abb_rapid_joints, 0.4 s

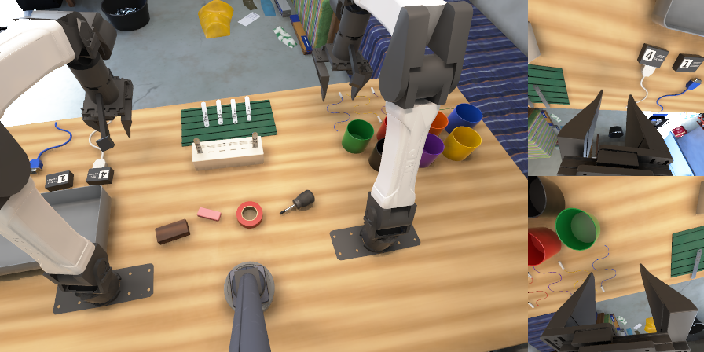R joints -1 28 71 84 87 2, 398 -296 919, -4 6 -100, 6 100 6, 75. L joints 13 11 92 68 99 10, 374 248 917, 18 12 -98, 2 99 12, 42. Camera -94 -12 1429, 50 -9 -86, -18 -98 0
T_ROB_R: MoveAbsJ [-1.2,27.5,71.3,83.8,86.7,2.3], vmax, fine, tool0;
T_ROB_R: g_MoveTo 75.0;
T_ROB_L: MoveAbsJ [12.8,11.2,92.4,67.6,98.8,10.1], vmax, fine, tool0;
T_ROB_L: g_MoveTo 42.3;

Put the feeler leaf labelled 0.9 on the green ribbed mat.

T_ROB_L: MoveAbsJ [28.3,-0.2,105.5,57.2,110.2,20.8], vmax, fine, tool0;
T_ROB_L: g_MoveTo 34.3;
